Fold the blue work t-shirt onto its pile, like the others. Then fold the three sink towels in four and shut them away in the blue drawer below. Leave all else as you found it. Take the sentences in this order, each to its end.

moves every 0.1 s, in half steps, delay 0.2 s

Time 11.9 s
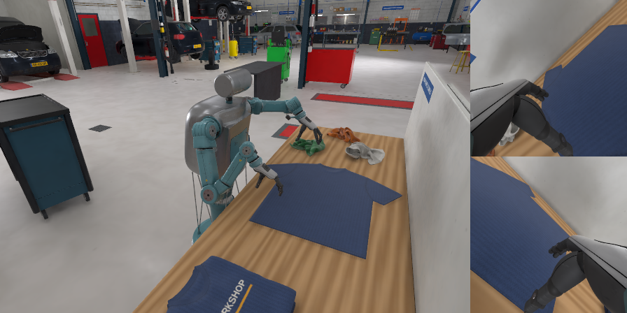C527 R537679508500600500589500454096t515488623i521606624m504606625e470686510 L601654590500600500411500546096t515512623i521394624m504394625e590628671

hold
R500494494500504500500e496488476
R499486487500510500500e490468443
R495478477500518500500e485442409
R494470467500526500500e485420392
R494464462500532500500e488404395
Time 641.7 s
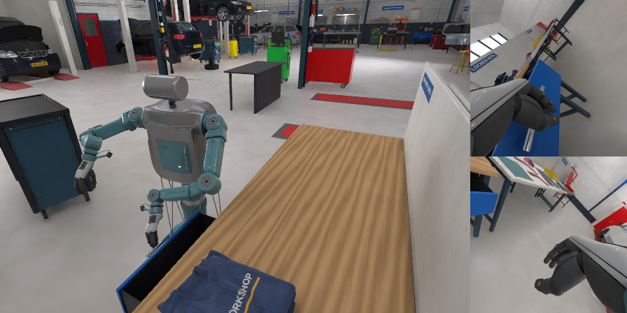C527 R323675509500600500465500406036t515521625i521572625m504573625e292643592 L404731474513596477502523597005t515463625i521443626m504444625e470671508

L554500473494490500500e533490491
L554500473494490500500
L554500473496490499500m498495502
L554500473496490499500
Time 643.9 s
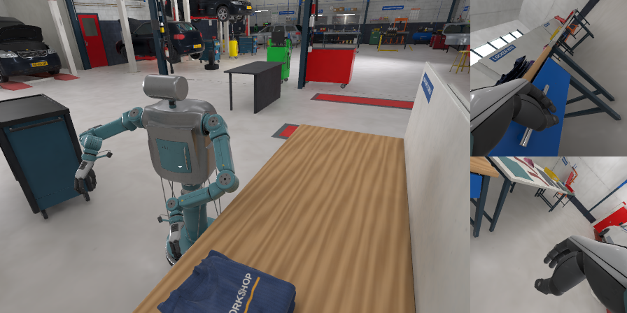C527 R323675509500600500465500406036t515521625i521572625m504573625e292643592 L433731458518593468490534594006t515463625i521443626m504443625e490667506

L527500488
L526500489
L526500489
L526500489
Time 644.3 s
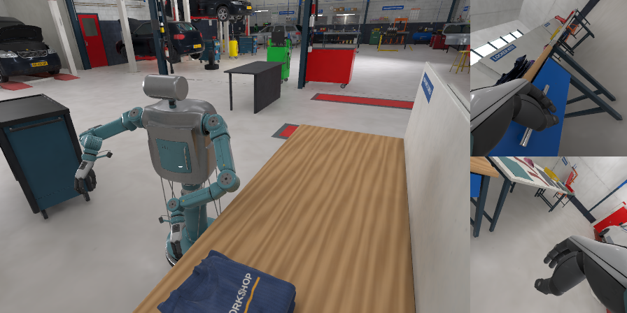C527 R323675509500600500465500406036t515521625i521572625m504573625e292643592 L435731457518593468490534593006t515463625i521443626m504443625e491666506

L526500489
L526500489
L527500488
L527500488
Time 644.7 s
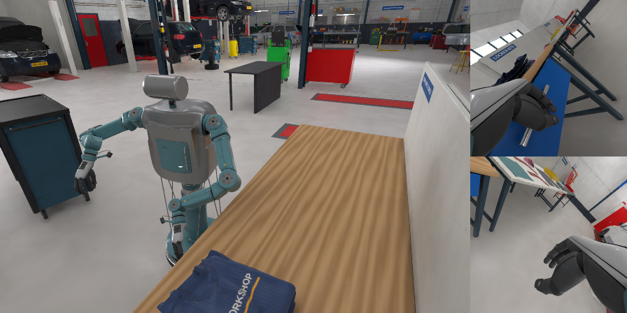C527 R323675509500600500465500406036t515521625i521572625m504573625e292643592 L437731456518593468490534593006t515463625i521443626m504443625e493666506

L527500488
L526500489
L526500489
L523498489
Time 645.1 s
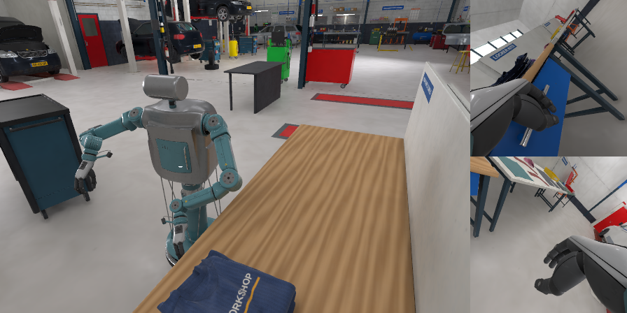C527 R323675509500600500465500406036t515521625i521572625m504573625e292643592 L439731455518593468490534593006t515463625i521443626m504443625e494665506

L521498490m498495501
L523500489
L527500488
L530500488m498493502
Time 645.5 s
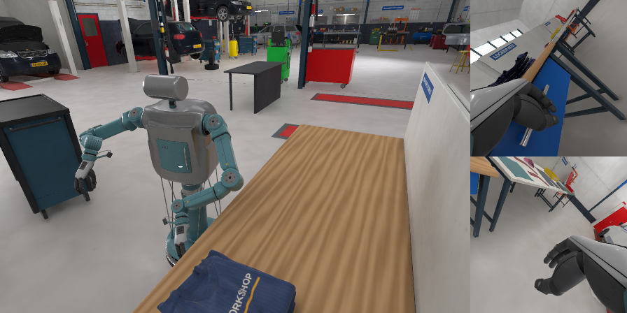C527 R323675509500600500465500406036t515521625i521572625m504573625e292643592 L440731455517593468490534594005t515463625i521443626m504443625e495665506

L501500501500498500500m498492503
L500500503500496500500m498490503
L503500500
hold
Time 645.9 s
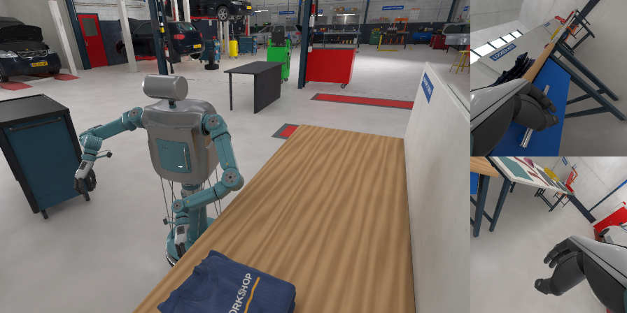C527 R323675509500600500465500406036t515521625i521572625m504573625e292643592 L440731455518593468490534594006t515463625i521443626m503442626e495665506

hold
Lm500496502
Rt500497500i500503500m500503500 L506498497497496500500t500503500i500497500m500494501
Rt500491500i500509500m500508500 L493498504t500508500i500492500m500488501
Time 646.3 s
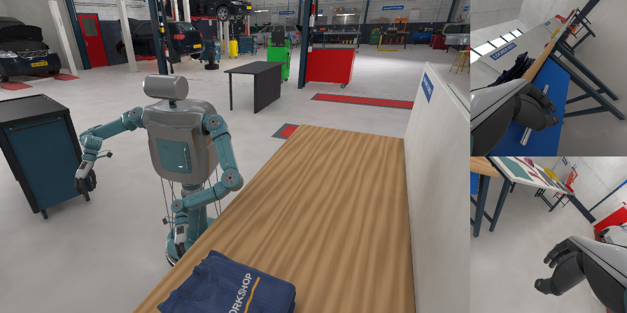C527 R323675509500600500465500406036t515521625i521572625m504573625e292643592 L440731455517593468489534594007t515464625i521443626m503440626e495665507

Rt500486500i500514500m500513500 L477496514500496500500t500514500i500487500m500482500
Rt500483500i500517500m500517500 L459494523500496500500t500517500i500483500m500478498
Rt500482500i500518500m500518500 L447490529t500519500i500482500m501485499
Rt500482499i500515500m500518500 L450484529501498501500t500519500i500481500m501488499e462506495
